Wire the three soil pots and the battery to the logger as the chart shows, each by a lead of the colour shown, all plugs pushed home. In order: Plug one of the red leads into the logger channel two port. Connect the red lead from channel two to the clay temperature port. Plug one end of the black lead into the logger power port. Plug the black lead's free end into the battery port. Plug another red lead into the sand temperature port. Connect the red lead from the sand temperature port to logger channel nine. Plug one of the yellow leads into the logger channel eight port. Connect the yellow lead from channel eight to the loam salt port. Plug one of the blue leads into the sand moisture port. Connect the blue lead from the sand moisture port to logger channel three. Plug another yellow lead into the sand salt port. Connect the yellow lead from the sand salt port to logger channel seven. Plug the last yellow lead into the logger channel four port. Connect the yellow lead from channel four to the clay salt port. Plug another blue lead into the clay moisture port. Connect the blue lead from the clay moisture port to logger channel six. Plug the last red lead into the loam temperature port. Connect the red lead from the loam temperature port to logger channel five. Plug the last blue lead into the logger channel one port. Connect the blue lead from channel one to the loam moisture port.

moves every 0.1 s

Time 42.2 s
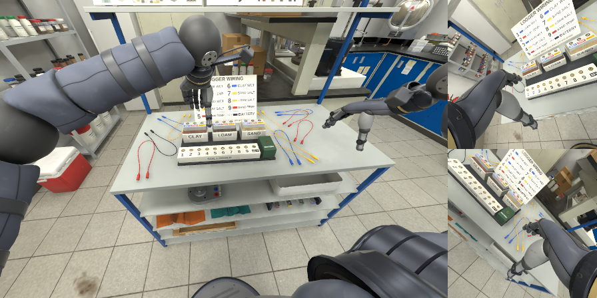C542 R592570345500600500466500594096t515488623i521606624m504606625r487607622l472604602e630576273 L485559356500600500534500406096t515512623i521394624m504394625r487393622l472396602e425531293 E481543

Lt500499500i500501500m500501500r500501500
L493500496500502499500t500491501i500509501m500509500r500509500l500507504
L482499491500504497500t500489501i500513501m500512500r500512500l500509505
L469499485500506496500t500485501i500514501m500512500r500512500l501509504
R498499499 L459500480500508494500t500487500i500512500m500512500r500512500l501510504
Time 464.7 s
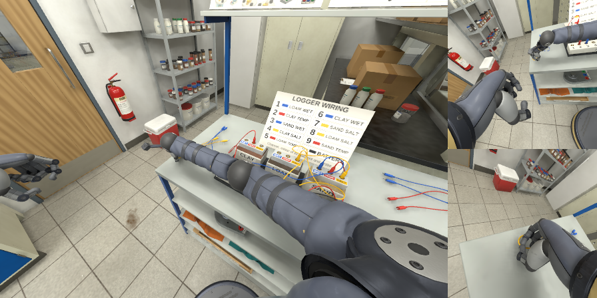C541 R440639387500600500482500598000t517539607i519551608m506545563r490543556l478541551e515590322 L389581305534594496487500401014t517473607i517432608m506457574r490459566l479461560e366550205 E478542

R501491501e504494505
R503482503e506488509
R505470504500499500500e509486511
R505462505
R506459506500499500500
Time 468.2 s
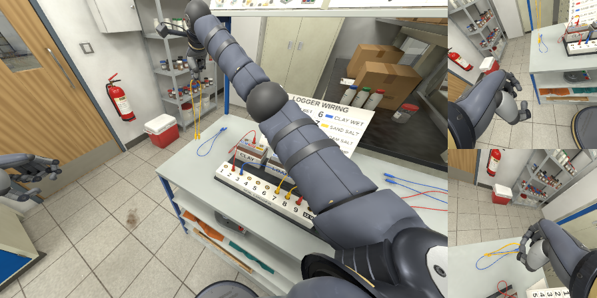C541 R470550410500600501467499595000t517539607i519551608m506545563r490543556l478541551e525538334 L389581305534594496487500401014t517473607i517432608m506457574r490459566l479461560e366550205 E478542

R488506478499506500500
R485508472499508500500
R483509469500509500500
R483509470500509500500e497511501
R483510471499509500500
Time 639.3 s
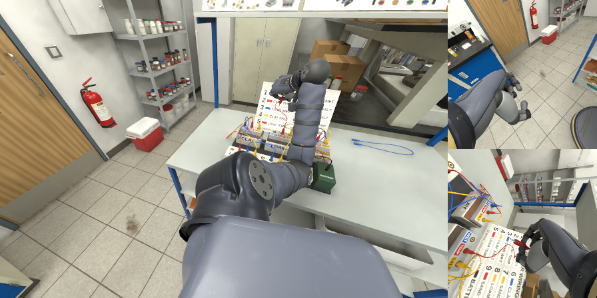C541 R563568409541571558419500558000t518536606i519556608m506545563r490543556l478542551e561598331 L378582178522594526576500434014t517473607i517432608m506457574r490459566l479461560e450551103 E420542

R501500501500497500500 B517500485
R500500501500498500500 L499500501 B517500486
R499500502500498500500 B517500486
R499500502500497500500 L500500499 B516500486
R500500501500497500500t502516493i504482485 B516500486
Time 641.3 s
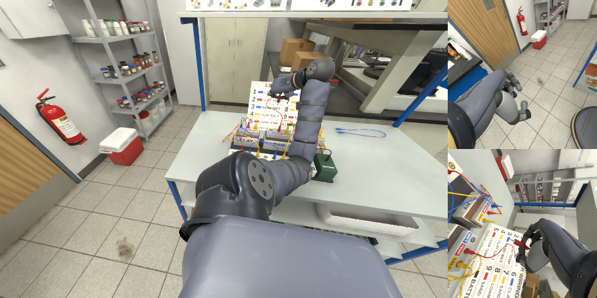C541 R560568413530571564409500542000t518535606i519555608m506545563r490543556l478542551e561596332 L378582178522594526576500435014t517473607i517432608m506457574r490459566l479461560e450551103 E420542

R499500501500498500500 B511500491
R499500501500498500500 L500499499 B511500492
R498500501500498500500 L500500498 B511500492
R498500501500498500500 B510500492
B509500492
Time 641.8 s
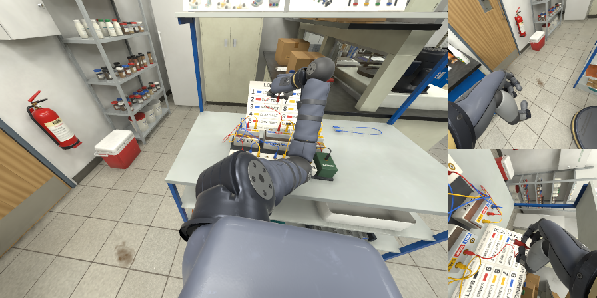C541 R560568413527571565408500539000t518535606i519555608m506545563r490543556l478542551e561596333 L378582177522594526576500435014t517473607i517432608m506457574r490459566l479461560e449551103 E420542

R500499500500499500500 B508500493
R500499501500498500500 L501500499 B508500494
R499500501 B508500494
R498500501500499500500 L500500499 B507500494
R498500501500499500500 L500500499 B507500495
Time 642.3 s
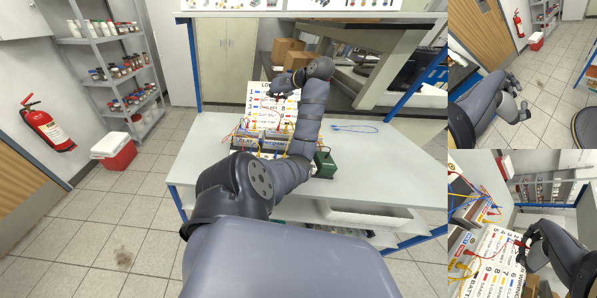C541 R559568414526571566407500536000t518535606i519555608m506545563r490543556l478542551e561595333 L379582177522594526576500435014t517473607i517432608m506457574r490459566l479461560e450551103 E420542

R499500501500499501500 B506500495
R499500500500499501500 L501499499500499500500 B505500495
R499500500500499500500 L501500499 B505500496
R499500501500499500500 L501500498 B505500497
R497499501500499500500 L500500498 B504500497
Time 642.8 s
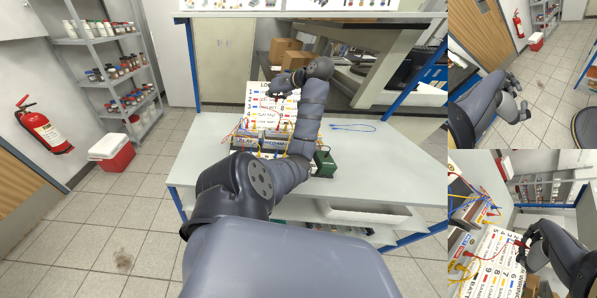C541 R558568414524571566406499534000t518535606i519555608m506545563r490543556l478542551e560595334 L379582176522594527577500436014t517473607i517432608m506457574r490459566l479461560e451551102 E420542

R498499500500499500500 B503500498
R499500500 L501500499 B502500498
B502500499
R499500500500499500500 L501500499
R498500501 L500500499 B501500500
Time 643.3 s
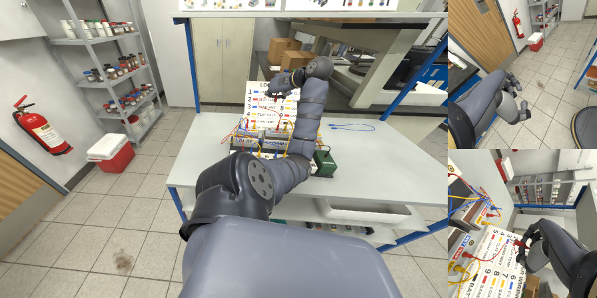C541 R557568414523571567406500533000t518535606i519555608m506545563r490543556l478542551e560595334 L379582176522594527577500436014t517473607i517432608m506457574r490459566l479461560e451552102 E420542

R498500501 L500500498500499500500
hold
hold
hold
hold
R499504496501504499500
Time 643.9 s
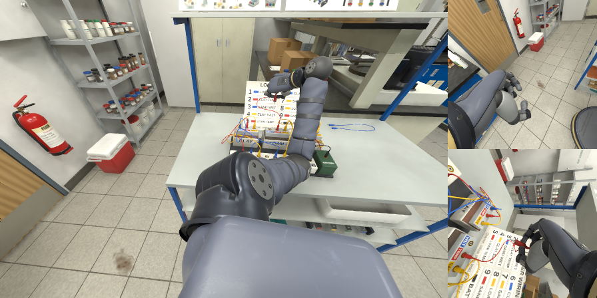C541 R557568415523571567406500533000t518535606i519555608m506545563r490543556l478542551e560595334 L379582175522594527577500436014t517473607i517432608m506457574r490459566l479461560e451552102 E420542

R499509492501509498500
R499512489501514497500
R498515487502517497500
R498516486502517497500
R498515487502517496500
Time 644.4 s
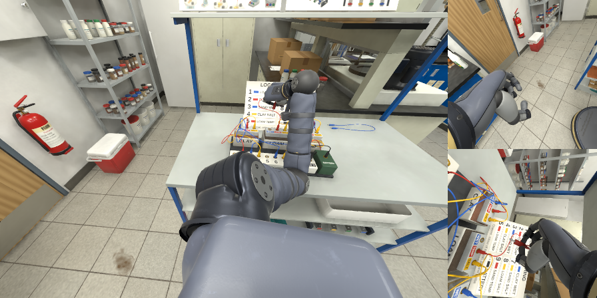C541 R557574409541568561416503554000t518535606i519555608m506545563r490543556l478542551e558605326 L379582175522594527577500436014t517473607i517432608m506457574r490459566l479461560e451552102 E420542

R498515489502517496500
R498514490502517496500
R498513491502517497500
R498513491502517497500
R499513492502518496500
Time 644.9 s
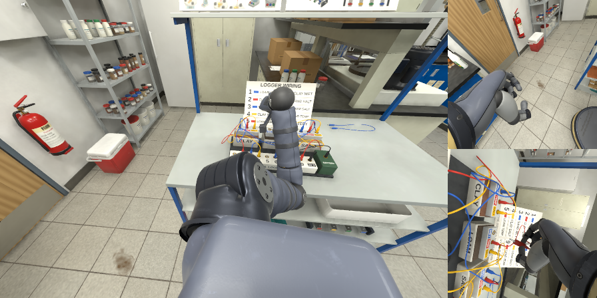C541 R557582402566561544441505581000t518535607i519555608m506545563r490543556l478542551e556612319 L379582175522594527577500436014t517473607i517432608m506457574r490459566l479461560e451552102 E420542

R499512493502518496500
R499512493502517496500
R499512493502517496500
R499513493502517496500
R499514492502518496500
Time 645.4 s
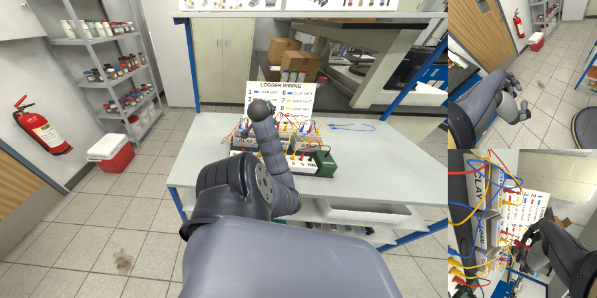C541 R557588398580555524468504595000t518535607i519555608m506545563r490543556l478542551e553616316 L379582175522594527577500436014t517473607i517432608m506457574r490459566l479461560e451552102 E420542

R499516491502518497500
R500519489502517497500
R500527485502516496500
R500534480501515496500
R500533480501511498500
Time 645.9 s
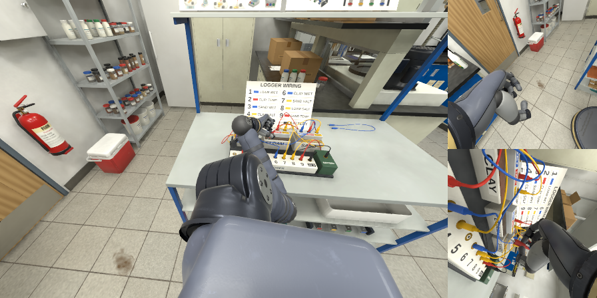C541 R557602388588548496503501600000t518535607i519555607m506545563r490543556l478542551e548621311 L379582175522594527577500436014t517473607i517432608m506457574r490459566l479461560e451552102 E420542

R500527484501507499500
R500519489500504499500
R500512493
R500505497500501500500
hold
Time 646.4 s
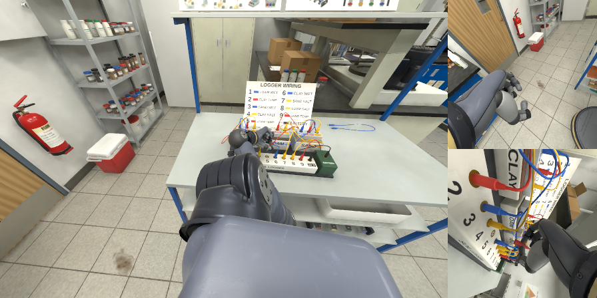C541 R557611382588547490511500599000t518535607i519555607m506545563r490543556l478542551e546624303 L379582175522594527577500436014t517473607i517432608m506457574r490459566l479461560e451552102 E420542

R500500500
hold
Rt503517492i504482486
hold
R501501500
R502508500502500499500
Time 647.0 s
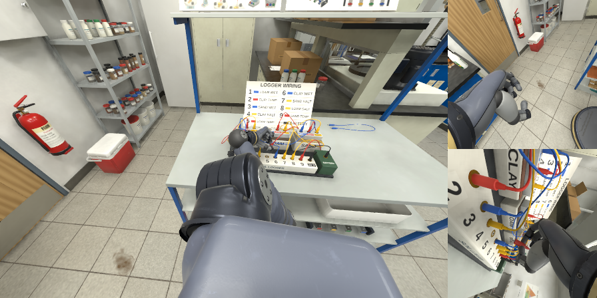C541 R557612382588547490511500599000t518535607i519555608m506545563r490543556l478542551e546624303 L379582175522594527577500436014t517473607i517432608m506457574r490459566l479461560e451552102 E420542

R504516500505500497500
R504518500506500497500
R504516499505500497500
R502513499
R501509500
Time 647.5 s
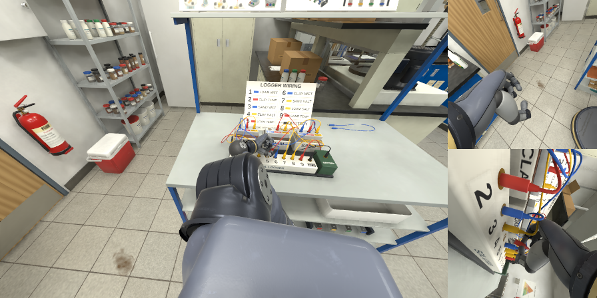C541 R559619382590544493511492599000t518535607i519555607m506545563r490543556l478542551e546626295 L379582175522594527577500436014t517473607i517432608m506457574r490459566l479461560e451552102 E420542

R500506500
R500505500t502519488i504483489
R500504500
R500503500
R500503500
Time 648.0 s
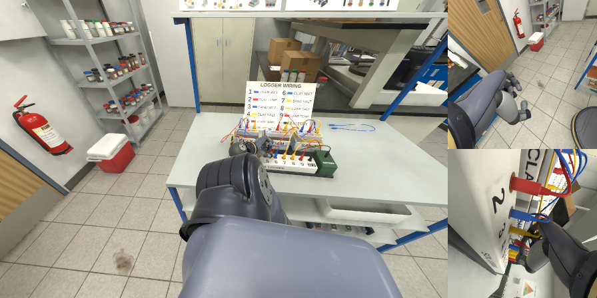C541 R559622383590544494511491599000t518536606i519556608m506545563r490543556l478542551e546626294 L379582175522594527577500436014t517473607i517432608m506457574r490459566l479461560e451552102 E420542

R500504500
R498503500
R496501500
R494501501
R493502501
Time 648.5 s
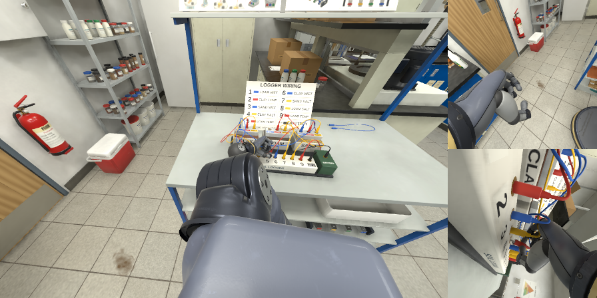C541 R557623383590544494511491599000t517536606i519556608m506545563r490543556l478542551e545627294 L379582175522594527577500436014t517473607i517432608m506457574r490459566l479461560e451552102 E420542

R493503501e500500502
R494503501
R496503501
hold
hold
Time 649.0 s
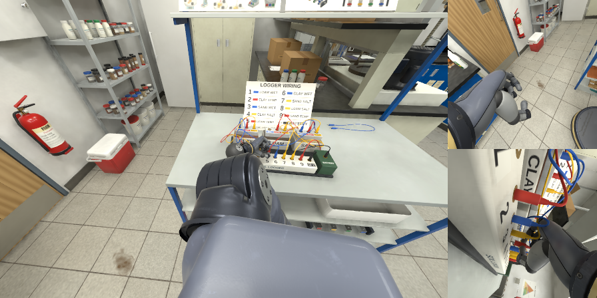C541 R556623383590543494511491599000t516536606i519556608m506545563r490543556l478542551e544627295 L379582175522594527577500436014t517473607i517432608m506457574r490459566l479461560e451552102 E420542

R497504501
R496505500
R497507500
R497508501
R498509500
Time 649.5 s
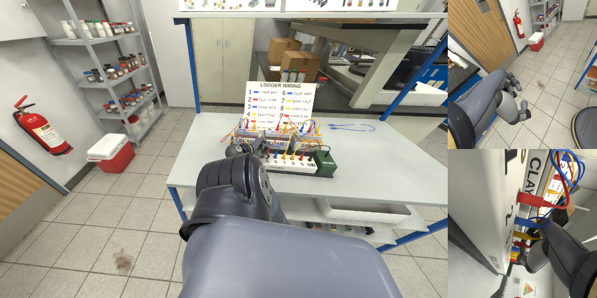C541 R555624383590544494511491599000t516536606i518556608m506545563r490543556l478542551e544627295 L379582175522594527577500436014t517473607i517432608m506457574r490459566l479461560e451552103 E420542

R499509500
R500509501
R500509501499500500500
R500509500
R499510498
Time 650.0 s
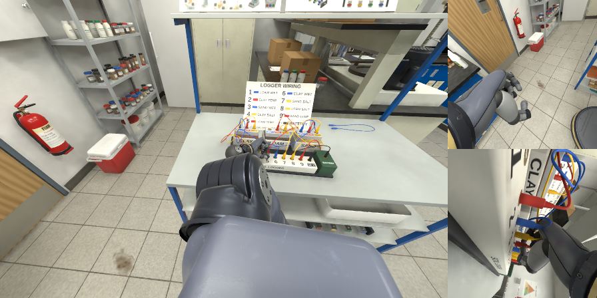C541 R555625383590544494511490599000t515536606i518556608m506545563r490543556l478542551e544627294 L379582175522594527577500436014t517473607i517432608m506457574r490459566l479461560e451552103 E420542

R497510499
R497510500
R497509501
R497509502
R498509501
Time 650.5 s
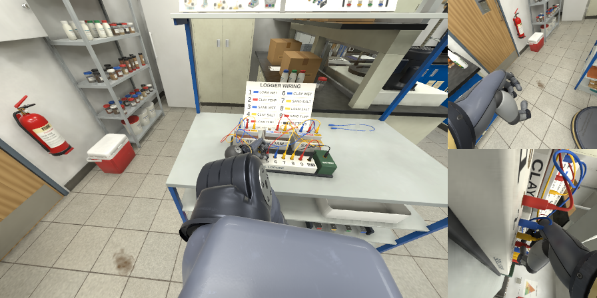C541 R555626384589545494512490599000t515536606i518556608m506545562r490543556l478542551e543627295 L379582175522594527577500436014t517473607i517432608m506457574r490459566l479461560e451552103 E420542

R499510501
R500510501
hold
hold
hold
R499505500t505515491i504484489m500500501r500500501l500499501
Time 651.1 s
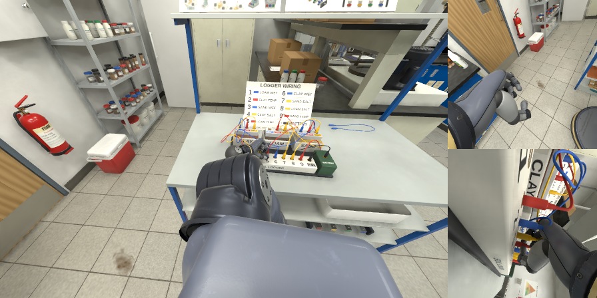C541 R555626384589545494511490599000t515537606i518557609m506545562r490543556l478542551e543627294 L379582175522594527577500436014t517473607i517432608m506457574r490459566l479461560e451552103 E420542

R499501500t502502498i501498496m500499505r500499502l501498502
R499500500t501488501i498514499m500498510r500499505l501499505
Rt499483501i498519499m500499509r500498505l501498505
Rt500483501i498521500
Rt501489501i499510500m500500503r500500502l500500502
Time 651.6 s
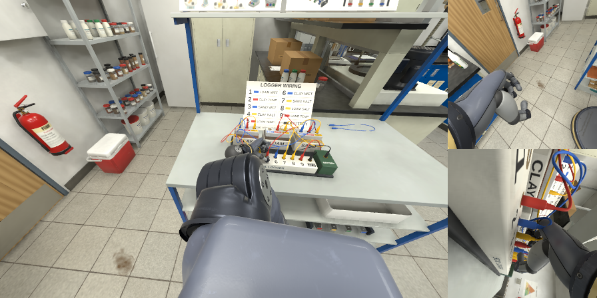C541 R555625383589545494511491599023t515521607i517574607m506543572r490541562l479539556e543627294 L379582175522594527577500436014t517473607i517432608m506457574r490459566l479461560e451552102 E420542

Rt500496499m500500502r500500502l500500502
Rt501499499i500499500r500500502
Rt500500499i500499500r500500502l500499502
R499501501r500500502
R497499501
R493497501r500499501l501500501
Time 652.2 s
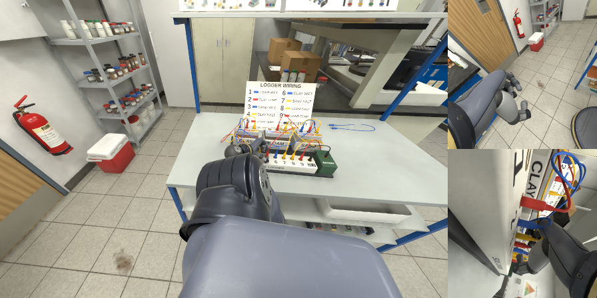C541 R554625383589544494512491599028t516517606i516577607m506543574r490541565l478539559e543627294 L379582175522594527577500436014t517473607i517432608m506457574r490459566l479461560e451552102 E420542

R490496502r500499501
R487494502
R484492502
R483490503
R484487503e495500515
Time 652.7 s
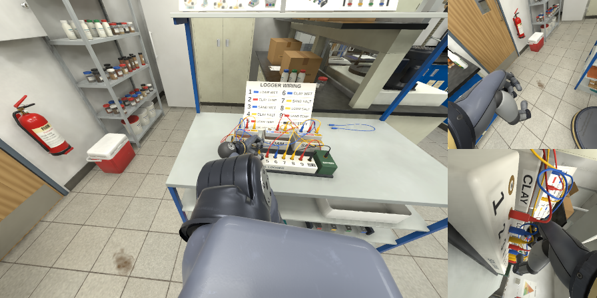C541 R547621383590544494511491599028t516517606i516577607m506543575r490540566l479539560e540629298 L379582175522594527577500436014t517473607i517432608m506457574r490459566l479461560e451552102 E420542

R484483503m500500499
R486478502
R489472502e486502518
R492464501e472506518
R494460501e462508520
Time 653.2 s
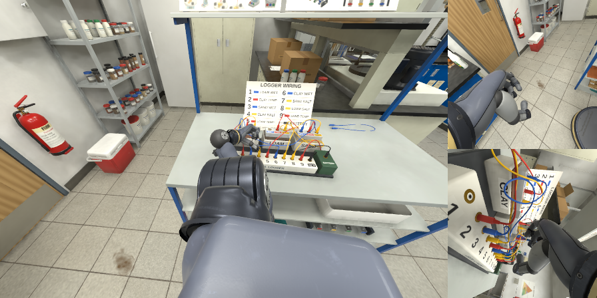C541 R541606384590544494511491599028t516517606i516577607m506543574r490540566l479539560e532630308 L379582175522594527577500436014t517473607i517432608m506457574r490459566l479461560e451552102 E420542

R496464501e465505520
R498473500e474501516
R500485500e486500509
R500495500
hold
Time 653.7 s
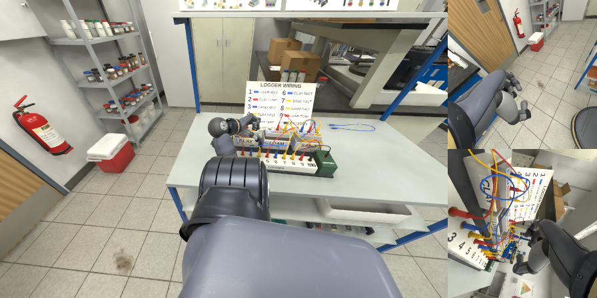C541 R540596384590544494511491599028t516517606i516577607m506543574r490540566l479539560e520631315 L379582175522594527577500436014t517473607i517432608m506457574r490459566l479461560e451552102 E420542

hold
R497489505501498502500t500504500i500496500e483499509
R494476511503496505500t500505500i500495500e470495523
R490470519504495509500t501505500e460488534
R486471527504495512500i501496501e462480541
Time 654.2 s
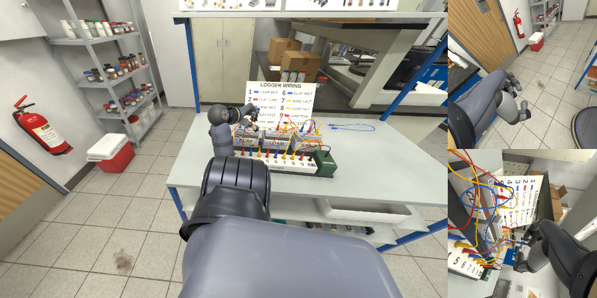C541 R537587389586551500507489599022t516522606i517573607m506543574r490540566l479539560e508628324 L379582175522594527577500436014t517473607i517432608m506457574r490459566l479461560e451552102 E420542

R483478533504495515500i501496501e472476540
R482486536504496516500t500501500
R482491538504497516500t500499500i500497499
R481494538503499517500t500505498i501493497m500500498r500500498l500501498
R481496537502500517500t500500499i500498499m500501500r499500500l500501500
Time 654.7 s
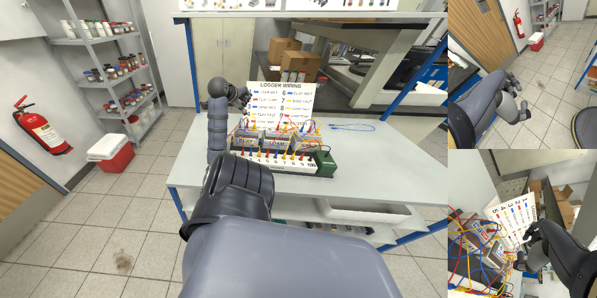C541 R525580412564577507507485599015t517525606i518565606m506543573r490540565l479539559e494614343 L379582175522594527577500436014t517473607i517432608m506457574r490459566l479461560e451552102 E420542

R482497537502501517500t500505499i500496499m500500498r500500499l500500499
R483499536502502517500t500500501i499504502m500500501r500500501l500500501
R483501535501503517500
R483503535501504517500
R485505533501505516500i500501500
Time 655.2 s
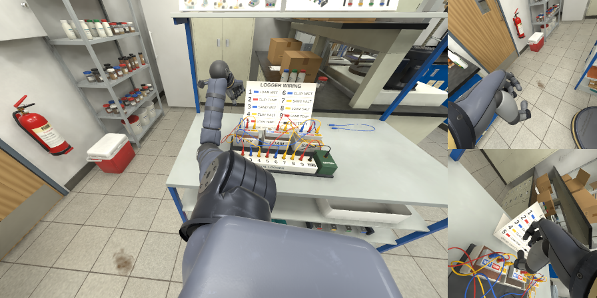C541 R515581431537593505518487598016t517526606i517568608m506544574r490540566l479539560e486599353 L379582175522594527577500436014t517473607i517432608m506457574r490459566l479461560e451552102 E420542

R487506527501505513500
R490506520500504510500
R495503511500502506500
R498501503
hold
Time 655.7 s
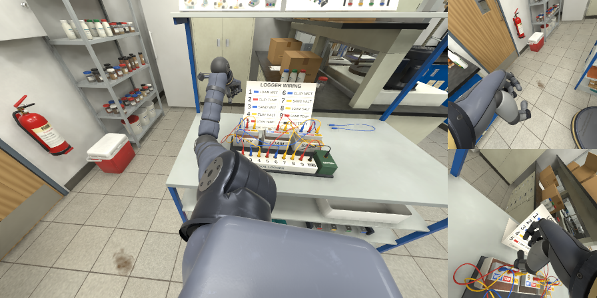C541 R510583438525597503524491597016t517526606i517568608m506544574r490540566l479539560e484592357 L379582175522594527577500436014t517473607i517432608m506457574r490459566l479461560e451552102 E420542

hold
hold
B496500501
B490500504
B483500508
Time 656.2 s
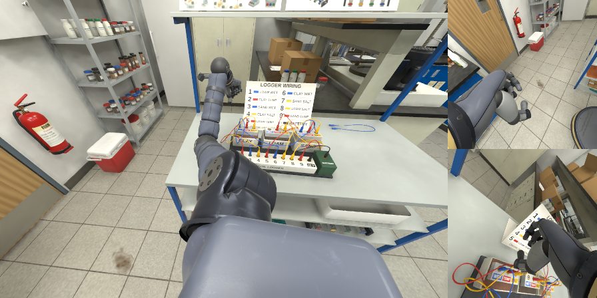C541 R511583438525597504524490597016t517526606i517568608m506544574r490540566l479539560e484593357 L379582175522594527577500436014t517473607i517432608m506457574r490459566l479461560e451551102 E420542

B476500512
B469500515
B462499518
B456499521
L502499499 B451499522
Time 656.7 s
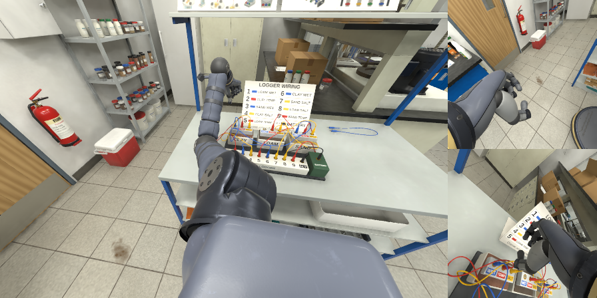C541 R511583438525597504524490597016t517526606i517568608m506544574r490540566l479539560e482593357 L379582175522594527577500436014t517473607i517432608m506457574r490459566l479461560e448552103 E420542

L502499499 B447499523
R501500500 B442499526
R500500500 B438498528
B435498530
B432498530
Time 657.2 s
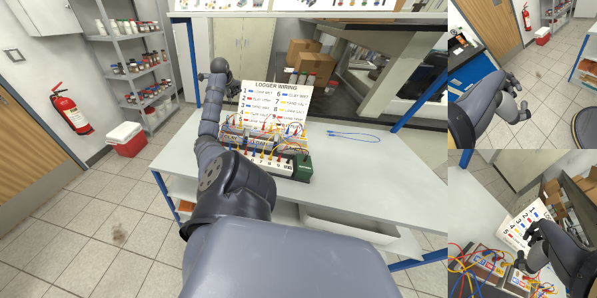C541 R510583438525597504524490597016t517526606i517568608m506544574r490540566l479539560e481593358 L379582175522594527577500436014t517473607i517432608m506457574r490459566l479461560e446552104 E420542

B431498530
B430498532
B430498531
B430498531
B431498531
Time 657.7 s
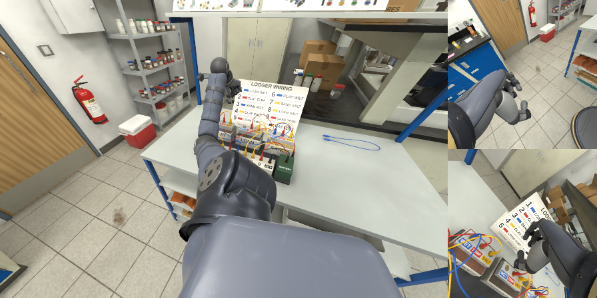C541 R510583438525597504524490597016t517526606i517568608m506544574r490540566l479539560e481593358 L379582175522594527577500436014t517473607i517432608m506457574r490459566l479461560e446552104 E420542

B434498530
B437498528
B440498527
B443498525
B448499522
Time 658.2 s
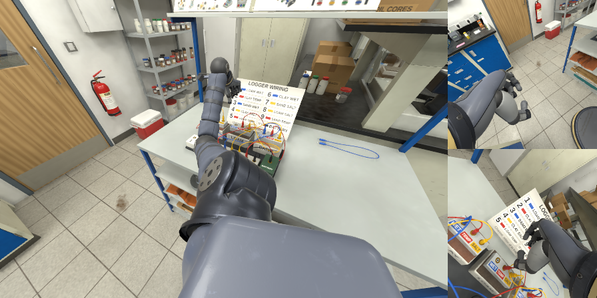C541 R510583438525597504524490597016t517526606i517568608m506544574r490540566l479539560e481593358 L379582175522594527577500436014t517473607i517432608m506457574r490459566l479461560e447552103 E420542

B454499519
B460499518
R499501501 B465499516
L498501501 B472499512
B479499509
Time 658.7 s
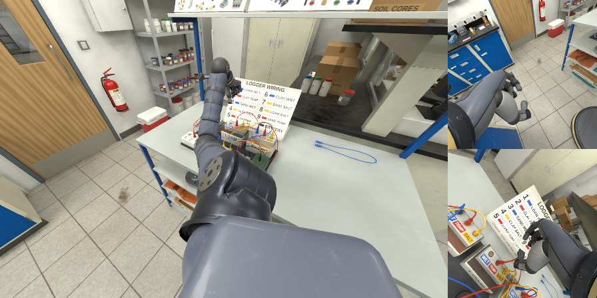C541 R510583438525597504524490597016t517526606i517568608m506544574r490540566l479539560e482593357 L379582175521594527577501436014t517473607i517432608m506457574r490459566l479461560e449552103 E420542

B486499505
B493500502
B498500497
B500500489
B501500476
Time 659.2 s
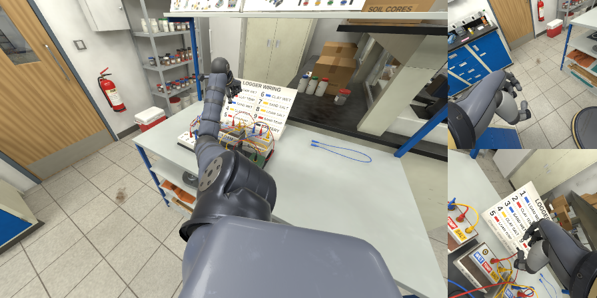C541 R511583438525597504524490597016t517526606i517568608m506544574r490540566l479539560e483593357 L379582175522594527577500436014t517473607i517432608m506457574r490459566l479461560e453552102 E420542

R502500500 B501500463
L500499502 B500500452
R502500501 B500500444
B500500436
R501500500 B500500430
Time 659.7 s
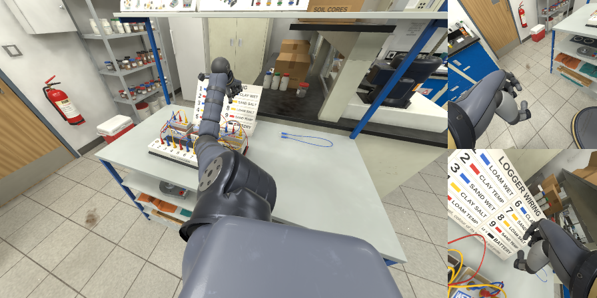C541 R511583438525597504524490597016t517526606i517568608m506544574r490540566l479539560e480593356 L379582175522594527577500436014t517473607i517432608m506457574r490459566l479461560e454552101 E420542

L500500501 B500499427
B500499426
B499499427
B499499430
L501500499 B500499436
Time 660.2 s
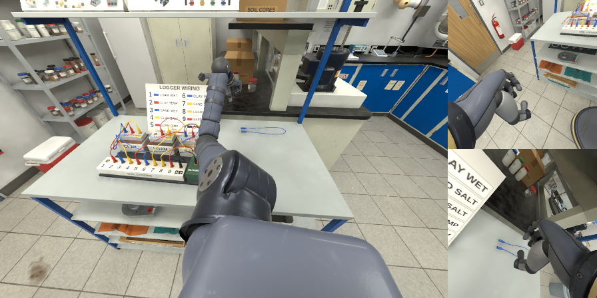C541 R511583438525597504524490597016t517526606i517568608m506544574r490540566l479539560e481592356 L379582176522594527577500436014t517473607i517432608m506457574r490459566l479461560e454552101 E420542

B500499444
L500500499 B500499454
R499499499 B500499465
R499499499 L501500498 B500499477
R499500499 B499499489
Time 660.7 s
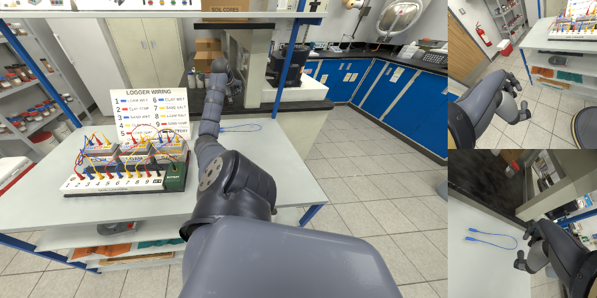C541 R511583438525597504524490597016t517526606i517568608m506544574r490540566l479539560e484592357 L379582175522594527577500436014t517473607i517432608m506457574r490459566l479461560e451552102 E420542

R498500499 L500500498
hold
hold
hold
hold
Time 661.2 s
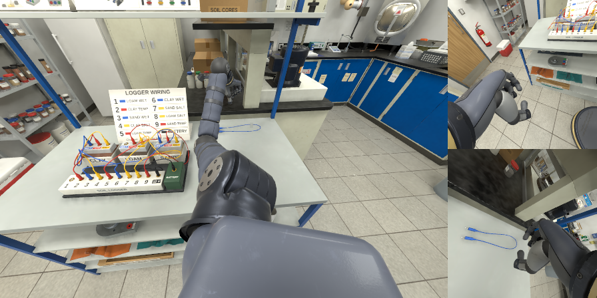C541 R511583438525597504524490597016t517526606i517568608m506544574r490540566l479539560e484593357 L379582175522594527577500436014t517473607i517432608m506457574r490459566l479461560e451552102 E420542

hold
R497509507500502503500 B500500500
R494519514500504507500
R493526519499505511500
R493531520499506513500
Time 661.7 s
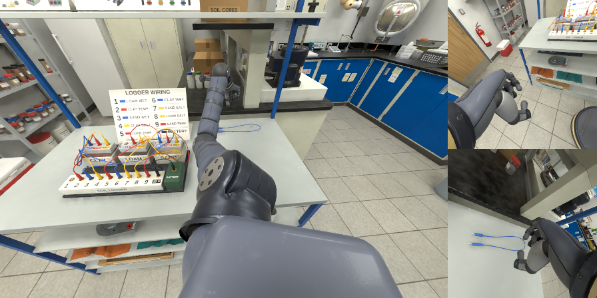C541 R508591444515599502529494595016t517526606i517568608m506544574r490540566l479539560e483591357 L379582175522594527577500436014t517473607i517432608m506457574r490459566l479461560e451552102 E420542

R494536520500506512500
R493538518500505509500
R493533515500504506500
R495527511
R497518507
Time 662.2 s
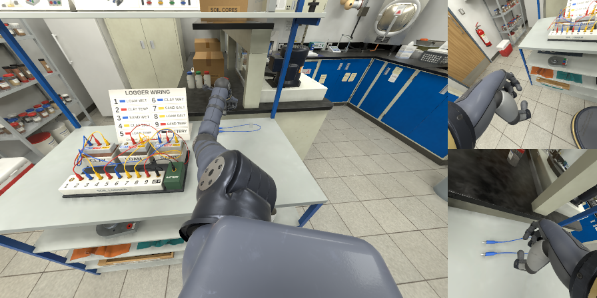C541 R504609452500600500538500593016t517526606i517568608m506544574r490540566l479539560e483591357 L379582175522594527577500436014t517473607i517432608m506457574r490459566l479461560e451552102 E420542

R498511504
R499504502500500501500
R500501500
hold
hold
hold
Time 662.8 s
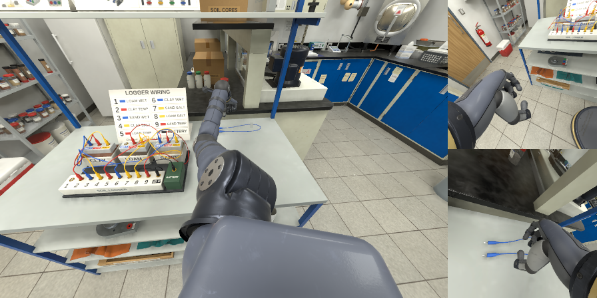C541 R503612454500600500538500593016t517526606i517568608m506544574r490540566l479539560e483591357 L379582175522594527577500436014t517473607i517432608m506457574r490459566l479461560e451552102 E420542

R496508499500502500500
R492518498501505499500
R489528497501507499500
R489534497500508500500
R490537497500506500500
